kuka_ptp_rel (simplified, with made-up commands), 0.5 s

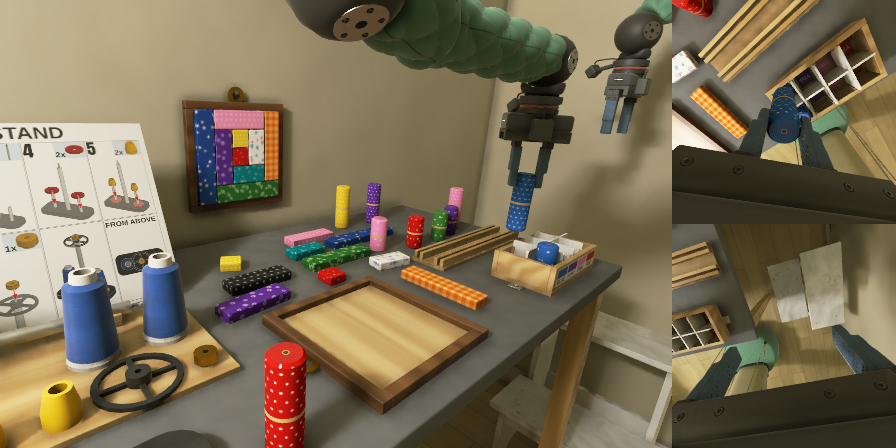R joints -40 126 2 127 89 -40 51, 545 -456 288, 0 0 -100, 0 -100 0, 110. L joints 63 25 -91 115 62 -88 41, 563 -66 192, 1 0 -100, -76 -65 0, 35. Torso joints 912. Base. Camera 232 692 317, 72 -63 -29, -65 -76 5

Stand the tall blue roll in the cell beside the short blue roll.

L: PTP_REL {A1 -0.93, A2 0.30, A3 -0.70, A4 1.05, A5 -1.27, A6 0.18, A7 0.98}
L: GRIP(25.7)
